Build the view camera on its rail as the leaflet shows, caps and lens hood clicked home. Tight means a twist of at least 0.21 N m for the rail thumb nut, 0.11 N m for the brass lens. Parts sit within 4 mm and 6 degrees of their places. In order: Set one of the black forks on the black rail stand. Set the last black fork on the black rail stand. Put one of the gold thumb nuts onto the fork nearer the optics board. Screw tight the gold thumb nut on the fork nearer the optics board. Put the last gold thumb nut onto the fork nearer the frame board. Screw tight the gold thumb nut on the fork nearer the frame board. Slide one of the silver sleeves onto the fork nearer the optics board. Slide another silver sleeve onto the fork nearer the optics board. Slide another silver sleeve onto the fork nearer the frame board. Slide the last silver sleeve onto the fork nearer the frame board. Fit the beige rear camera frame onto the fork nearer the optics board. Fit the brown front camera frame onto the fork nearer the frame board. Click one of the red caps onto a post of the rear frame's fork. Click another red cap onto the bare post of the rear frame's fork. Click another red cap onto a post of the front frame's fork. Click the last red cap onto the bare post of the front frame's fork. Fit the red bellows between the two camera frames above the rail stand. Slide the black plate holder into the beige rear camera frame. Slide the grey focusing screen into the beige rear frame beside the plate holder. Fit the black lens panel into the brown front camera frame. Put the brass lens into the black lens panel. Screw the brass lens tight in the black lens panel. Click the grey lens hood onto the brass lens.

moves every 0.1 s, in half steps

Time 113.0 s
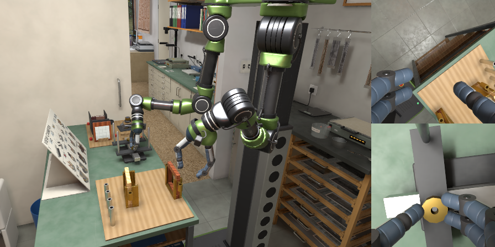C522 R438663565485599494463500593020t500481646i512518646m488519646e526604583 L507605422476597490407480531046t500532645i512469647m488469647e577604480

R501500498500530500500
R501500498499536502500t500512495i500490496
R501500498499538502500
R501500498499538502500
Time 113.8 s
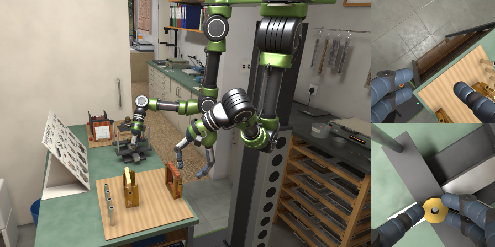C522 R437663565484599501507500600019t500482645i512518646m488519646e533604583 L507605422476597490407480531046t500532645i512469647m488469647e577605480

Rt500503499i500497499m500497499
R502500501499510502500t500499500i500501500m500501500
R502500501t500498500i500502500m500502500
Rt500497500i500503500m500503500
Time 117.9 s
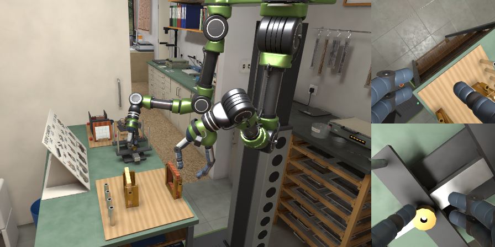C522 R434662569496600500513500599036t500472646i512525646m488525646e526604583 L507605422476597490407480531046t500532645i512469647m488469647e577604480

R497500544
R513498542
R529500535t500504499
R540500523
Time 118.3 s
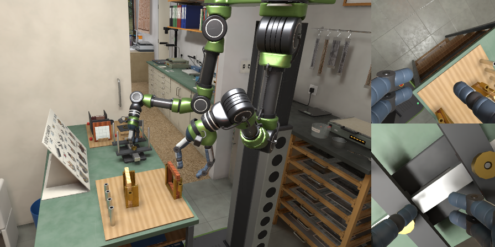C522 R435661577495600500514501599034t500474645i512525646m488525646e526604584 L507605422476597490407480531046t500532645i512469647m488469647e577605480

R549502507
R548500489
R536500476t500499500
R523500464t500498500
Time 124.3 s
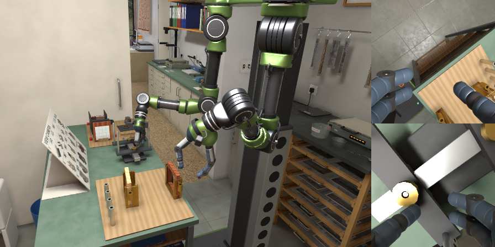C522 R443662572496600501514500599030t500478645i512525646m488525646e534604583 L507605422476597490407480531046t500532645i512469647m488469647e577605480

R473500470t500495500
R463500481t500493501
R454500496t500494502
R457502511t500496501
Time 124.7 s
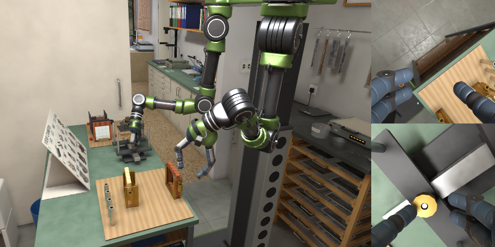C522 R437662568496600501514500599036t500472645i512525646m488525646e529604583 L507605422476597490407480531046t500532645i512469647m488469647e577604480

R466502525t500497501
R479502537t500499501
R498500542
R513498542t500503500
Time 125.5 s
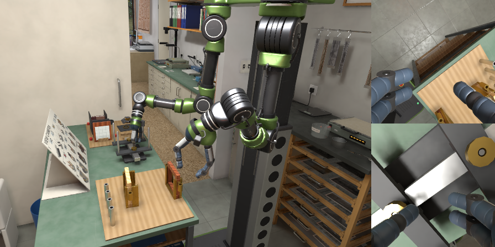C522 R439662577495600500515500599033t500476645i512525646m488525646e529604583 L506605422476597490407480532046t500532645i512469647m488469647e577605480

R538500475
R522498466t500499500
R506500459t500498500
R490502461t500496500
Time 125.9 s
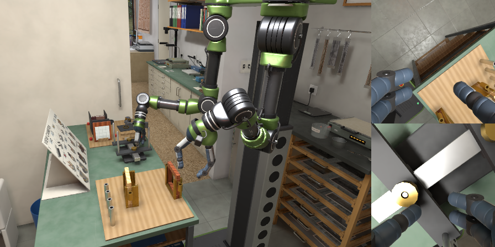C522 R443662572496600501514500599030t500478644i512525646m488525646e534604583 L507605422476597490407480531046t500532645i512469647m488469647e577605480

R474500468
R461500480t500493502
R450498495t500490502
R446498511t500490502
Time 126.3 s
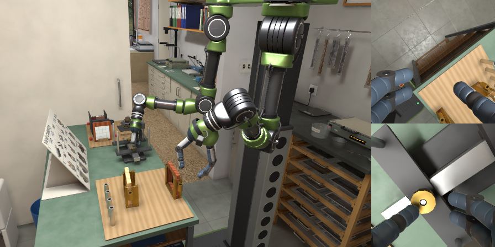C522 R438662568496600501513500599034t500474645i512525646m488525646e529604583 L508605422476597490407480531046t500532645i512469647m488469647e577604480

R459504527t500492502
R474504537
R492500546t500499501
R504498545t500503500
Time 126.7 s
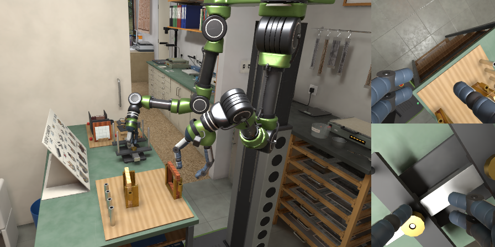C522 R433663573496600500514500599041t500467647i512525646m488525646e524604583 L506605422476597490407480531046t500532645i512469647m488469647e577605480

R500496517t500504500
R492498484t500506499
R491500458t500505499
R502500447t500503499
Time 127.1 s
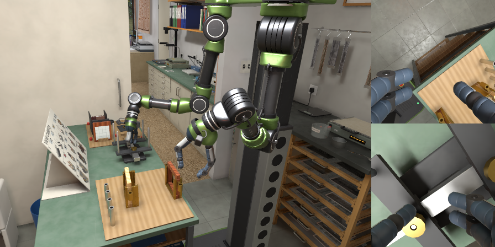C522 R432662572496600501514500599036t500472646i512525646m488525646e523604584 L507605422476597490407480531046t500532645i512469647m488469647e577605480

R524500451
R539498462
R537498478
hold
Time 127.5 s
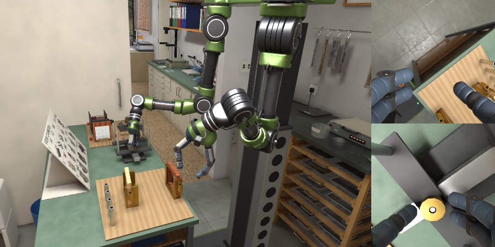C522 R437662566496600501514500599035t500473646i512525646m488525646e528604583 L507605422476597490407480531046t500532645i512469647m488469647e577605480

hold
hold
hold
hold
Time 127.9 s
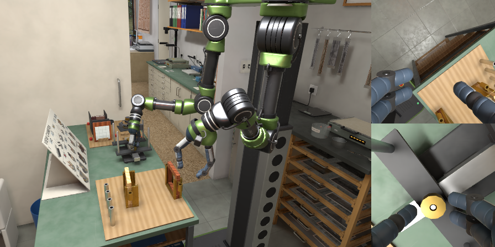C522 R437662566496600501514500599035t500473646i512525646m488525646e529604583 L507605422476597490407480531046t500532645i512469647m488469647e577605480

R503502499500500506500
R503504499502500512500
R503508499502500516500
R502506501503498519500
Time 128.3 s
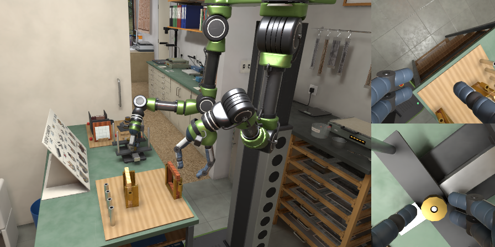C522 R437663565489599501514500599035t500473646i512525646m488525646e532604583 L507605422476597490407480531046t500532645i512469647m488469647e577605480

R502504501501488513500
R502502501501472507500
R501500503499446502500
R501500503499420502500
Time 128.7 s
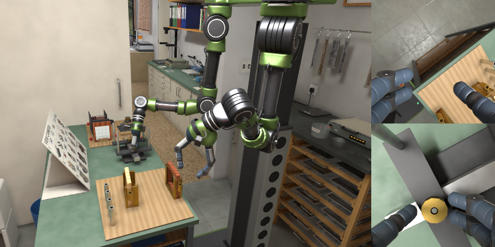C522 R437664565485599499494500600035t500473646i512525646m488525646e532604583 L507605422476597490407480531046t500532645i512469647m488469647e577605480

R501500503500404500500
R501498503498400499500
R501498503498418499500
R501496503499440497500t500504500i500496500m500497500
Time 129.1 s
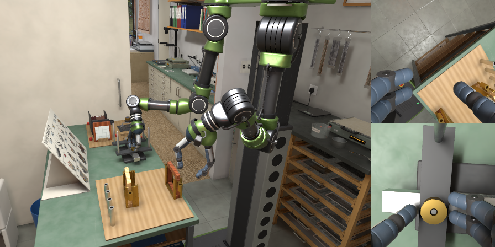C522 R437664566487599491444500583035t500473646i512525646m488525646e522603583 L507605422476597490407480531046t500532645i512469647m488469647e577605480

R504498502501466498500t500508500i500493500m500494500
Rt500506498i500496499m500496499
Rt500503500i500498500m500498500
Rt500499500i500496500m500496500
Rm500497501
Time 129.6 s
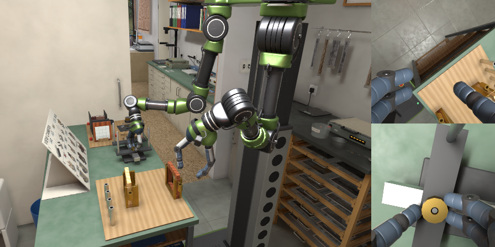C522 R438664566488599490435500576025t500478645i512520646m488520646e519603583 L507605422476597490407480531046t500532645i512469647m488469647e577605480

hold
Rt500503499i500498499m500499499
Rt500512496i500492497m500493497
Rt500519493i500487495m500487495
R502498501500502500500t500521491i500484494m500485494
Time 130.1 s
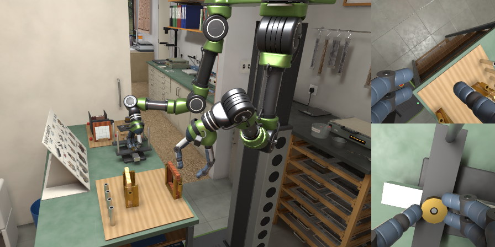C522 R437664566489599490436500576021t500479645i512518646m488518646e519603583 L507605422476597490407480531046t500532645i512469647m488469647e577605480

R500498500500518500500m500485495
R500498500499538502500t500519492i500484494
R500498500499572502500
R501498498499602502500
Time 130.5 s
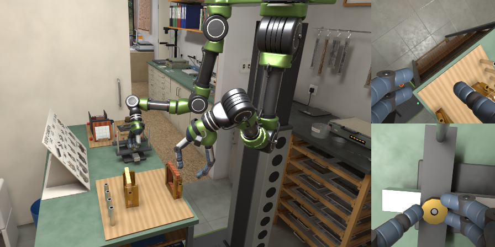C522 R437664565486599493451500587019t500481644i512516646m488518646e522604583 L507605422476597490407480531046t500532645i512469647m488469647e577605480

R503500499500624500500
R505500498500634500500i500490496m500482494
R504500500499638502500
R507500499497638501500i500493497m500480492
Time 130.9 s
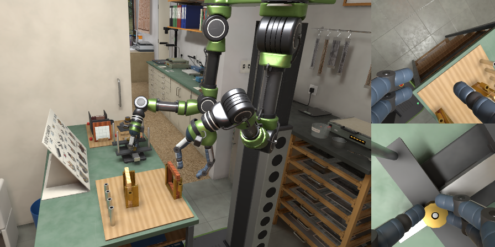C522 R436664565486599505523498597015t500483643i512510644m488520647e534604582 L506605422476597490407480531046t500532645i512469647m488469647e577605480

R510500497497632501500t500517493m500477491
R512502496497626503500i500502501m500476490
R510502496498606504500
R509502493498582504500t500518493i500504503m500475490
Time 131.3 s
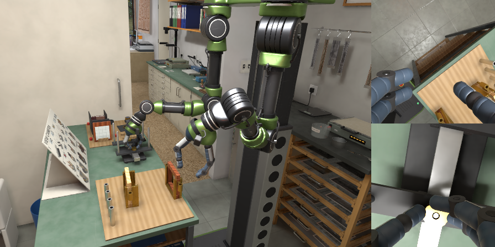C522 R436664566492599513582499558013t500483643i512505641m488522647e540604583 L506605423476597490407480532046t500532645i512469647m488469647e577604480

R509502493499552502500i500498500m500480493
hold
R510504491498512499500t500515494i500498499m500477492
hold
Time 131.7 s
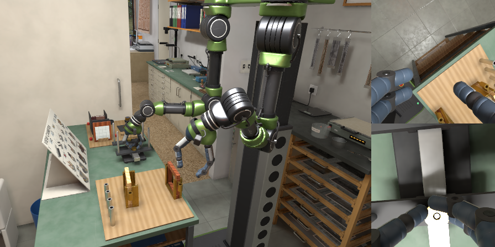C522 R436663567493599515592501538010t500486643i512503642m488523648e540604584 L506605423476597490407480532046t500532645i512469647m488469647e577604480

hold
Rt500513495i500500499m500478492
Rt500508497m500486496
Rt500501500i500500499m500497500
Rt500499500i500501500m500501500
Rt500498500i500503501m500502500
Rt500497500i500504501m500503500
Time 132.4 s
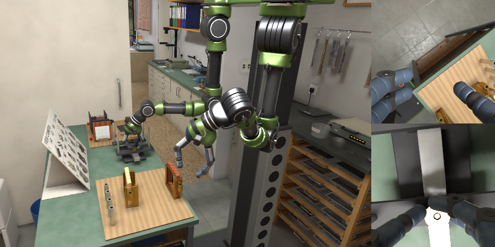C522 R436663567493599515593501538014t500483643i512504642m488526648e540604584 L506605423476597490407480532046t500532645i512469647m488469647e577605480

Rt500493501i500512502m500505500
Rt500490501i500521504m500504499
Rt500493502i500526505m500504499
R513502490i500530506
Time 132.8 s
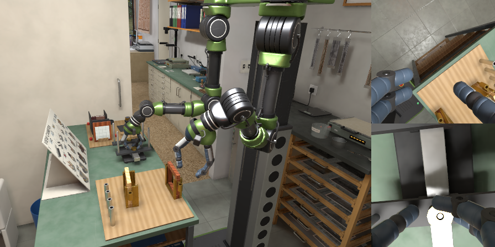C522 R435663566493599515593501538027t500475645i512508641m488530647e540604583 L506605423476597490407480531046t500532645i512469647m488469647e577605480

Ri500532506
R519500490500498496500i500534506m500499499
R519496490500492496500i500533505m500498499
R506480496502480496500t500499500i500503501m500496500
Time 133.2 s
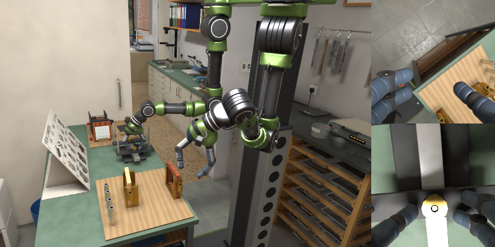C522 R437663565494599514591500540044t500474645i512542647m488529646e541604584 L507605422476597490407480531046t500532645i512469647m488469647e577605480

R502468496502468494500i500488499m500496500
R497458486502464494500i500484499
R496452462500472496500i500488499
R492452428497480497500t500502500i500496500m500496501
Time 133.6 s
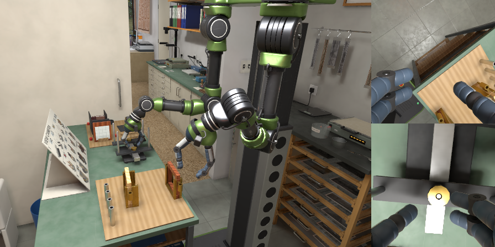C522 R436656561494599514583497556036t500474645i512527647m488526646e539604583 L506605422476597490407480531046t500532645i512469647m488469647e577605479

R488460392494482498500i500495500
R482468363494478498500t500505499i500497500m500497500
R477478348493476497500t500501500i500498500
R475484343491472494500i500498500
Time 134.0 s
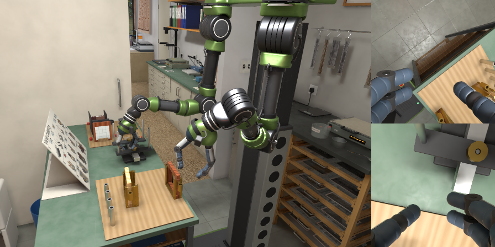C522 R433651538494599511575497566029t500477645i512524647m488523646e530604580 L507605422476597490407480531046t500532645i512469647m488469647e577605480

R475488343490470494500
R475488343490470494500
R478488342490470494500
R476490341491470494500
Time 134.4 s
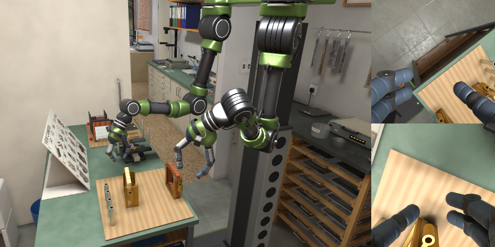C522 R429650511497600505562498579029t500476645i512523647m488522646e516602570 L507605422476597490407480531046t500532645i512469647m488469647e577605480

R476494341491472494500
R475500348491474494500
R478508362493480497500
R483516387494484498500
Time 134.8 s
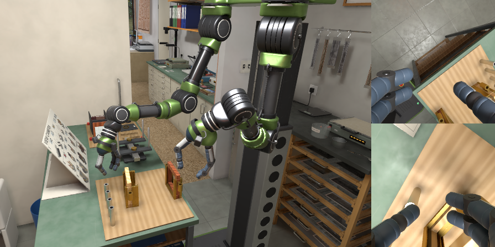C522 R425650488499600502551499586029t500476645i512523647m488522646e502594556 L507605422476597490407480531046t500532645i512469647m488469647e577605480

R490522425496490498500
R494522461
R499516487
hold
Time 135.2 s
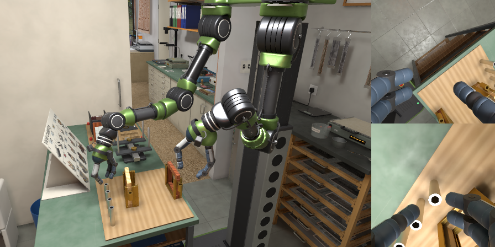C522 R424654477500600501547499588029t500476645i512523647m488522646e497589549 L507605422476597490407480531046t500532645i512469647m488469647e577605480

R501502503
hold
hold
hold
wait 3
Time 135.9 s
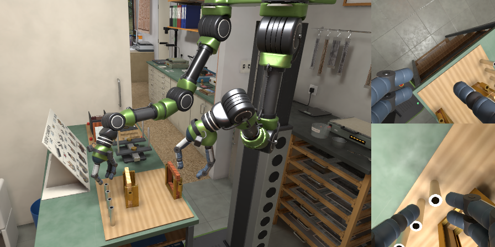C522 R423654477500600500547500588029t500476645i512523647m488522646e497589549 L507605422476597490407480531046t500532645i512469647m488469647e577605480

R500510504497498501500
R502524505
R502536505
R501540503
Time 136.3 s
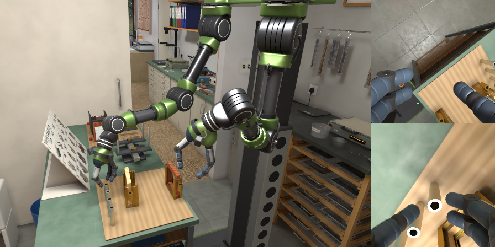C522 R424658478500600500546501589029t500476645i512523647m488522646e497590550 L507605422476597490407480531046t500532645i512469647m488469647e577605480

R501536503
R501530503t500504500i500496500m500496500
Rt500505500i500495500
Ri500495500m500496500
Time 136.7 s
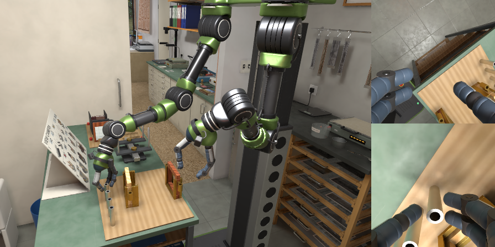C522 R423663478500600500546501589023t500480645i512519647m488520646e496589549 L507605422476597490407480531046t500532645i512469647m488469647e577605480

R502500501t500505500i500495500m500496500
Rt500505500i500495500m500496500
Rt500505500i500495500m500496500
R501498503t500505500i500495500m500496500
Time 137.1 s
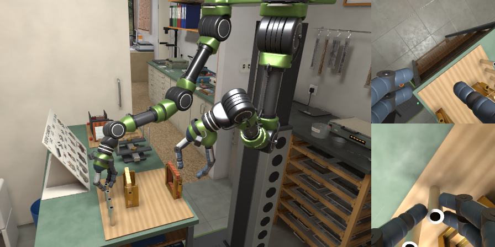C522 R424663478500600499546501589013t500485645i512514647m488515646e496589549 L507605422476597490407480531046t500532645i512469647m488469647e577605480

Rt500505500i500495500m500496500
Rt500500501i500495500m500495500
Rt500502499i500498499m500499499
Rt500506497i500496498m500496498
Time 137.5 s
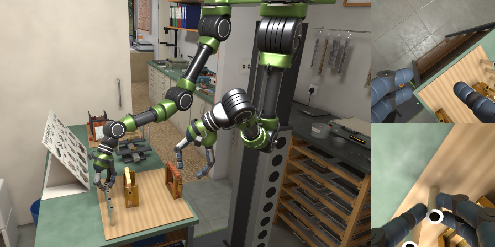C522 R423663478500600499546501589010t500485646i512512647m488514647e496589549 L507605422476597490407480531046t500532645i512469647m488469647e577605480

Rt500511495i500495497m500495497
Ri500494497m500494497
Ri500493497m500493497
R502496501m500493498
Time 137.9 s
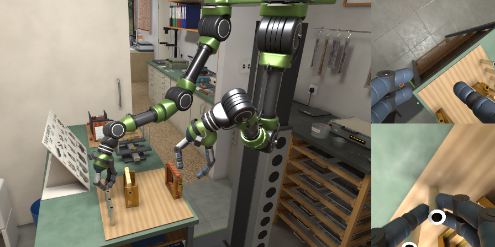C522 R423663478500600499546501589007t500488645i512511646m488514646e496589549 L507605422476597490407480531046t500532645i512469647m488469647e577605480

R502486501
R501472503
R502452505
R500436515
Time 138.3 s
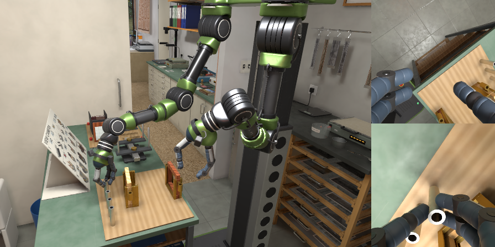C522 R423659478499600499546501589007t500488645i512511646m488513646e497590549 L507605422476597490407480531046t500532645i512469647m488469647e577605480

R496428542500502500500
R490426572500506500500
R484430604501508498500
R481434628501510498500
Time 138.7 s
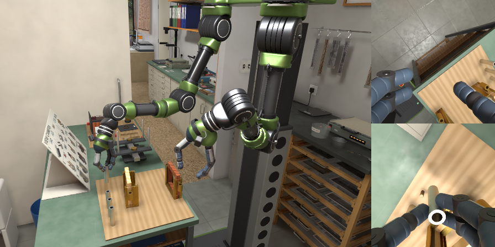C522 R421646490499600499549501587007t500488645i512511646m488513646e500593556 L507605422476597490407480531046t500532645i512469647m488469647e577605480

R479438643501512498500
R479442649500514500500
R479446649500514500500
R479446649503516499500
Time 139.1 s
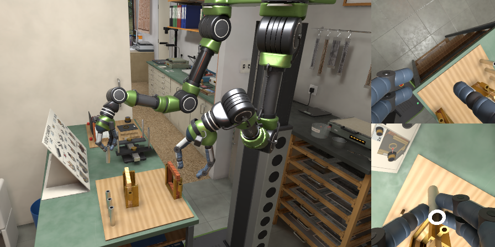C522 R417636515499600499556502583007t500488645i512511646m488513646e504597566 L507605422476597490407480531046t500532645i512469647m488469647e577605480

R477446648503516499500
R476448650503516499500
R476448650501516498500
R478448651501516498500
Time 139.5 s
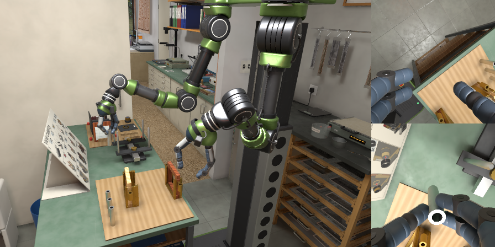C522 R413627540500600499563501577007t500488645i512511646m488513646e504599574 L507605422476597490407480531046t500532645i512469647m488469647e577605480

R479448649500516500500
R479448649502516501500
R479450649502514501500
R477452646503512499500
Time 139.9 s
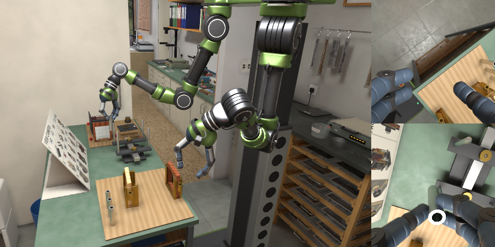C522 R409619565499600499570501571007t500488645i512511646m488513646e502598580 L507605422476597490407480531046t500532645i512469647m488469647e577605480

R479464636501510498500
R482480618501508498500
R489498586
R495510554502504501500
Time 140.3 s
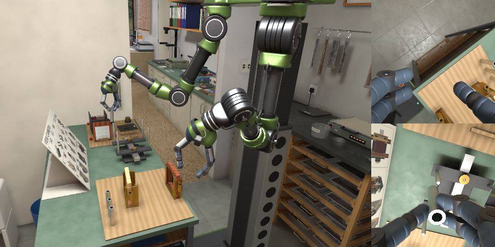C522 R406616584500600499573500568007t500488645i512511646m488513646e497596587 L507605422476597490407480531046t500532645i512469647m488469647e577605480

R498510525
R501506509
hold
hold
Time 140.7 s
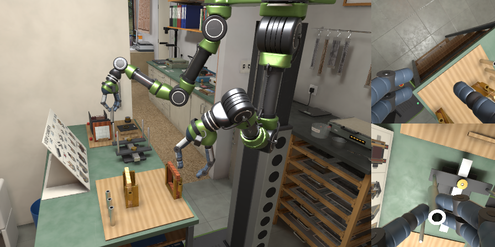C522 R405617586500600500574500568007t500488645i512511646m488513646e497596588 L507605422476597490407480531046t500532645i512469647m488469647e577605480

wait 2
Rt500507498m500492497
hold
R505496498
hold
